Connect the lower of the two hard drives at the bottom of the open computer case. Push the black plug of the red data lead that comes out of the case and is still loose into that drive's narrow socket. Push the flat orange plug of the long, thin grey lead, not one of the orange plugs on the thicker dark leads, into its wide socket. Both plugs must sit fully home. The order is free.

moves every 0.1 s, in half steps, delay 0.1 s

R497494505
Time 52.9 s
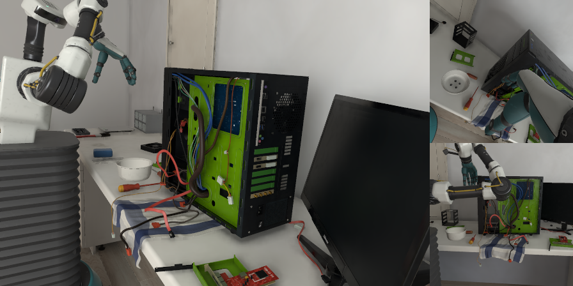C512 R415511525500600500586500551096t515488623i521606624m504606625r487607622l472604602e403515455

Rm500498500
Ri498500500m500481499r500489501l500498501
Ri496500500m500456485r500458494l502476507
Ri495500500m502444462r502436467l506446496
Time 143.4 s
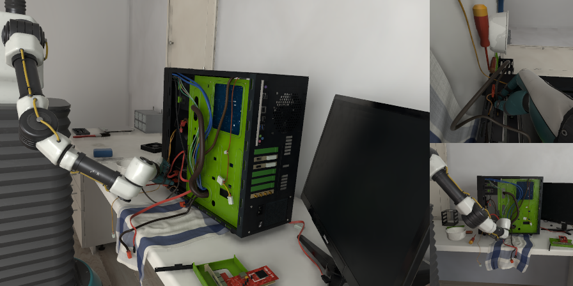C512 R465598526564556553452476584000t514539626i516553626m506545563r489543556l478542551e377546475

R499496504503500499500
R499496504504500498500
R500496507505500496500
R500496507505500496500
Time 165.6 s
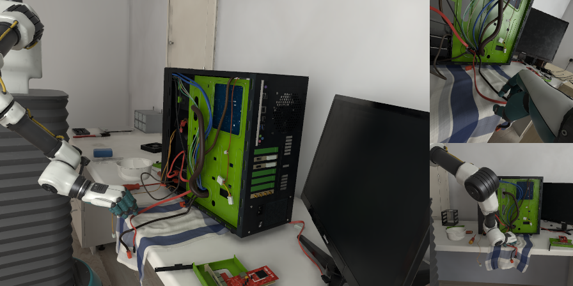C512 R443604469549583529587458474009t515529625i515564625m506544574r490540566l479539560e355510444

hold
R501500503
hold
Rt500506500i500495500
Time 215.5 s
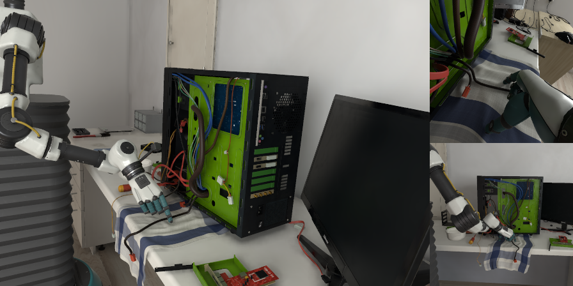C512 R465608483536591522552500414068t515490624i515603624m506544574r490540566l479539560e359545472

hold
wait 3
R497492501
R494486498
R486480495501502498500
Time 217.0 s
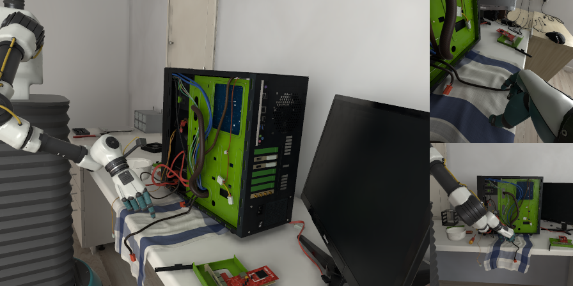C512 R454603476537590522551500414041t515508624i515584625m506544574r490540566l479539560e354533456

R476512486t500501500i500501500
R486514493t500498500m500500501r500500501l500500501
R492514497
hold
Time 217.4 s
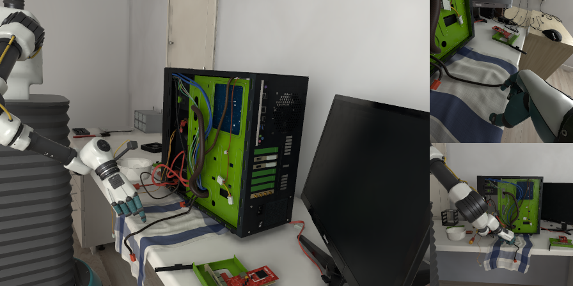C512 R449606472537590522551500414038t515510624i515583625m506543574r490541566l479539559e351530453

R501502503
hold
hold
hold
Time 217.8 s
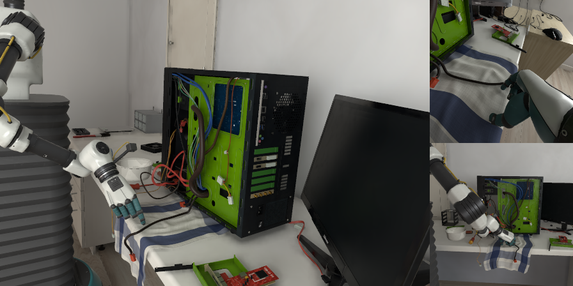C512 R448607472537590522551500414039t515510624i515584625m506544574r490541566l478539559e350531454

hold
R501498503
R501500503
hold
R502500501
R502500501
R502500504
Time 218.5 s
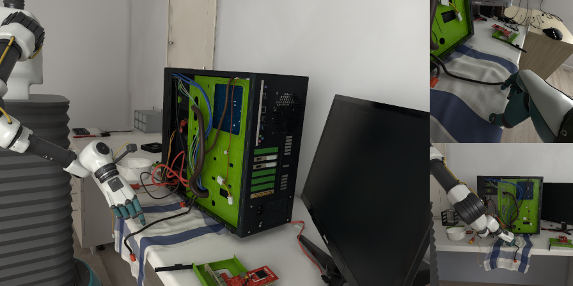C512 R449607472537590522551500414039t515510624i515584625m506544574r490541566l478539559e350531455

R502500504
hold
hold
hold
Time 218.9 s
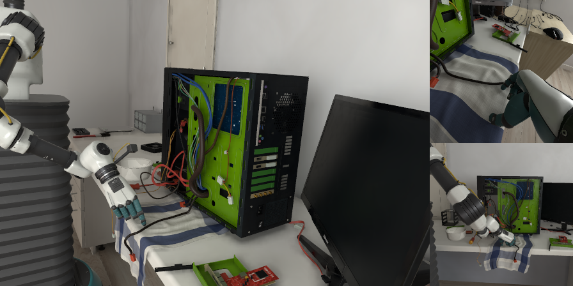C512 R449608472537590522551500414039t515510624i515584625m506544574r490541566l478539559e350532455

hold
R501500503
Rt499505500i500495500
hold
Rt500505500i500495500
Rt500504500i500495500
Rt500504500i500495500
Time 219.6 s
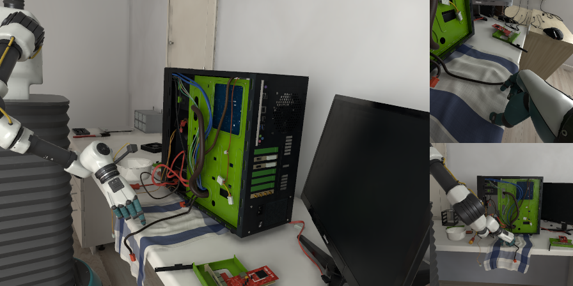C512 R449608472537590522551500414035t515512624i515580625m506544574r490541566l478539559e350532455

Rt499504500
Rt499499500i500495500
Ri500495500
Ri500495500
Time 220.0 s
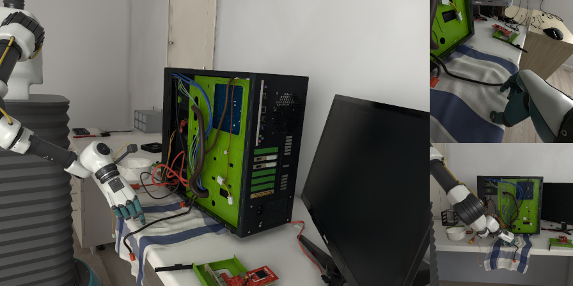C512 R449608472537590522551500414031t516514625i515576625m506544574r490541566l478539559e350532455

Ri500495500
Ri500495500
Ri500494500
Ri500494500
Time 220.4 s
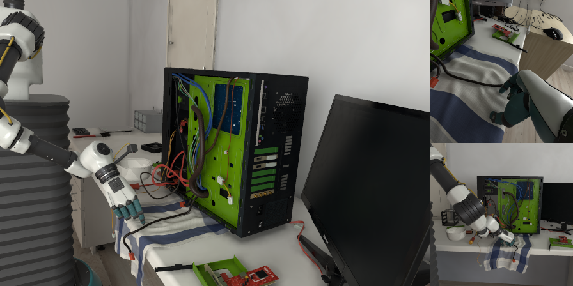C512 R449608472537590522551500414030t516513624i515573626m506544574r490541566l478539559e350532455

Ri500494500
Ri500493500
Ri500493499
Ri500492499
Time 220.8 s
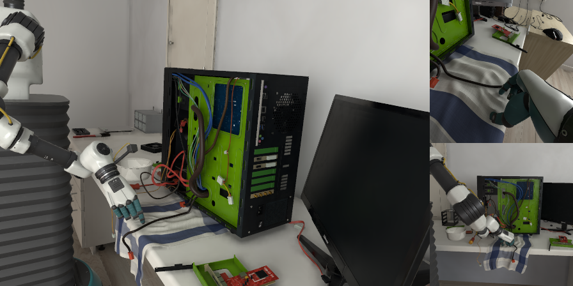C512 R449608472537590522551500414029t515513625i515569626m506544574r490541566l478539559e350532455

Ri500492499
hold
Ri500495500
Ri501495500
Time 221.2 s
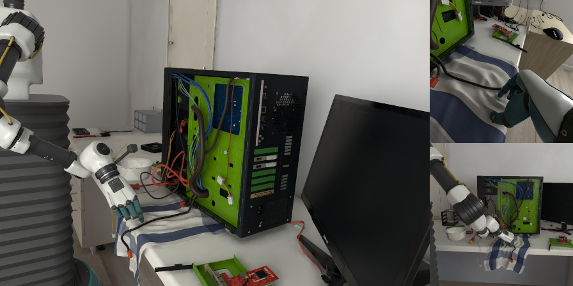C512 R449608472537590522551500414024t515513624i515561625m506544574r490541566l478539559e350532455

Ri501495500
Ri501494500
Ri500494500
Ri500494500
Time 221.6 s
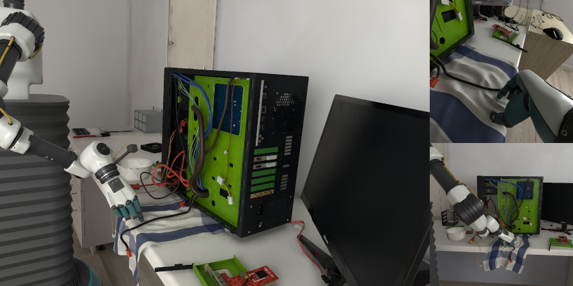C512 R449608472537590522551500414022t515513624i516556626m506544574r490541566l478539559e350532455

Ri501493499
Ri501492498
Rt500512499i501491497m500500499r500500499l501500499
Rt501520497i503486494m500500497r500500497l501500497
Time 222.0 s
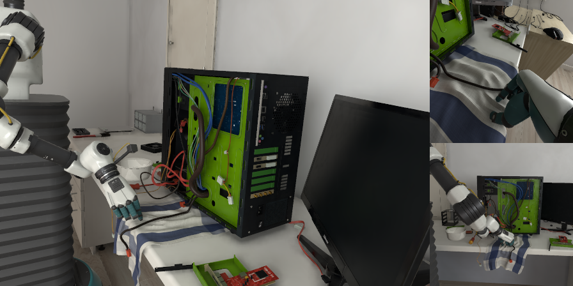C512 R449608472537590522551501414018t515513624i517549625m506544574r490541566l478539559e350532455

Rt501529494i504481490
Rt501523495i503484491m500500497r500500497
R501496503498500499500t501513497i502492496m500500497r500500497l501500498
R499498502t501510498i501495498m500500497l501500498
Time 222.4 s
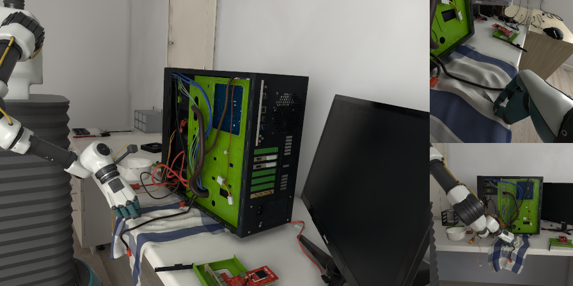C512 R449608472537590522551500414000t515529623i519537620m506544571r490541563l479539557e350532455

R501500503t501513497i501493496m500500497r500500497l500500498
Rt502515496i502491495m500500497r500500497l500500498
Rt502517495i502489494m500500497l500500498
Rt502518494m500500497r500501497l500501498
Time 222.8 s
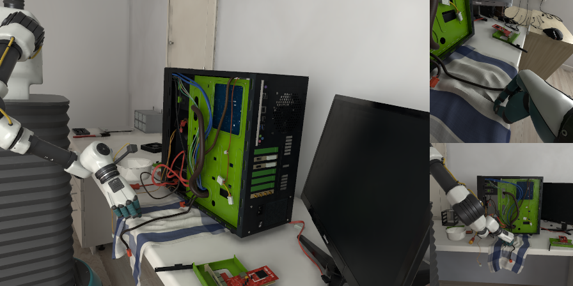C512 R449608472537590522551500414000t515530623i519538621m506544567r491540559l479539554e350532456

Rm500500497l500501498
hold
Rm500501498r499501499l500501499
Rr499501499
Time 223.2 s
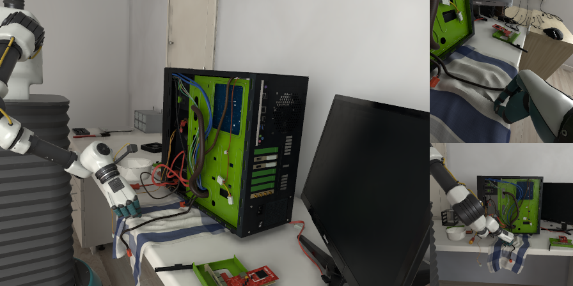C512 R449608473537590522551500414000t514530623i519538621m506544564r491541557l479540552e350533456

Rl500501499
Rr500501499
hold
hold
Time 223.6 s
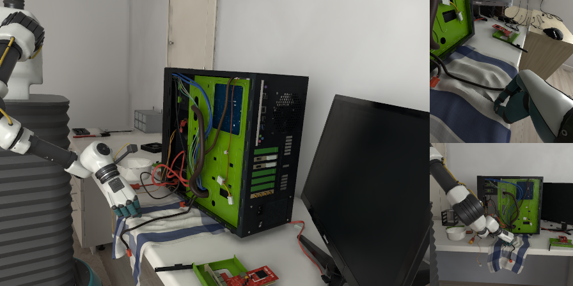C512 R449608473537590522551500414000t514530623i519538621m506545563r490542556l478541551e350533456

hold
hold
hold
hold
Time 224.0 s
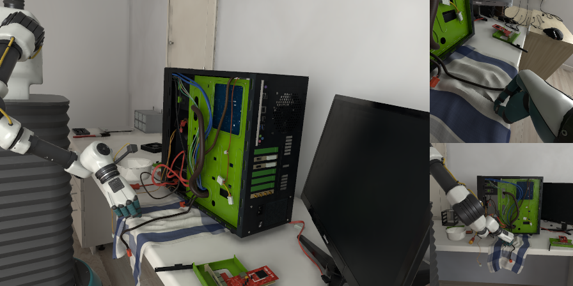C512 R449608473537590522551500414000t514530623i519538621m506545563r490543556l478541551e350533456

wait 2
R503498502
R507494507
R513490516
R517486524t504514496i502491495
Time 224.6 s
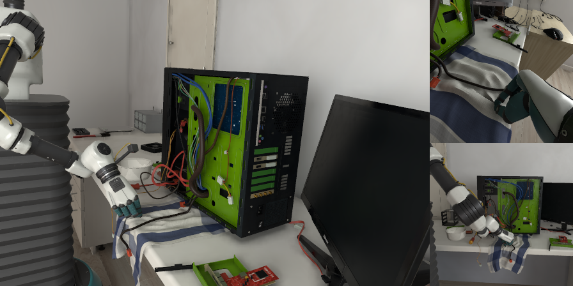C512 R450608473537590522551500414000t513531623i519538621m506545563r490543556l478541551e350533456

R521486529t503508499i500497499
R525488534t503510498i501495498
R525494537t503513497i501492496
R519496525t503515495i501489494
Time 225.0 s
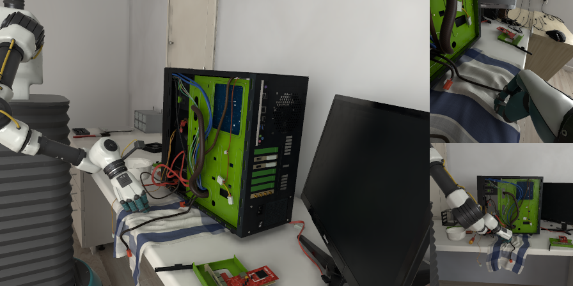C512 R454606479537590522551500414000t513531623i520540621m506545563r490543556l478541551e352537460

R508498513t504517494i502488493
Rt504518494
hold
hold
R494492501498500503500t504514496i501494496m500500501r500500501l500500501
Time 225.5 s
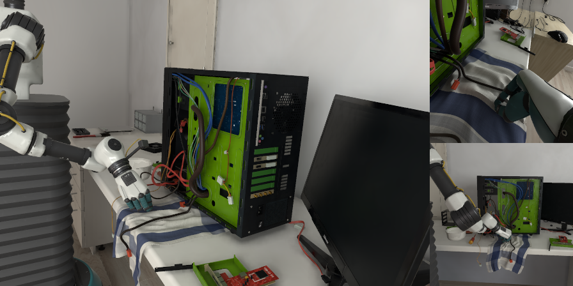C512 R456606481537590522551500414000t512532623i519538621m506545563r490543556l478541551e353540463

R489488502495500507500t504506499i499509502m500499505r500499502l501499503
R477480501492500512500t503498501i496523504m500498508r500498505l501498507
R468478500490500518500t503495502i497524504m500500506r500498508l500498505
R467480499488498521500i497519503m500500506r500499507l500499503
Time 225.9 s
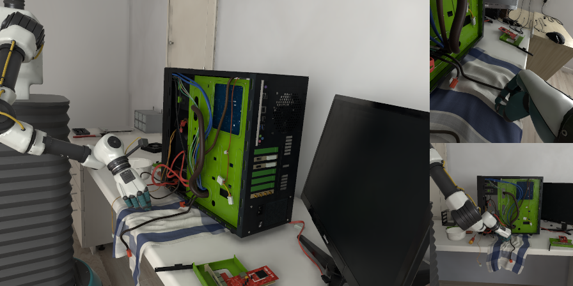C512 R453604481533592519551500414000t513534623i518547623m506544567r490541558l479540554e353539462

R467488499486498524500t500496501m500500505l500500502
R474492499488500521500i499503500m500499503r500500502
R482494502490500518500m500500502
R489498502r500500501l500500502
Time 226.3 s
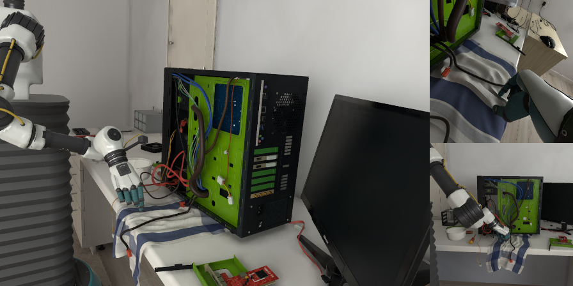C512 R446602480520597512552500414011t515528625i515565626m506543574r490540565l478539558e353537460

R495498504497500505500
R499498502
hold
hold
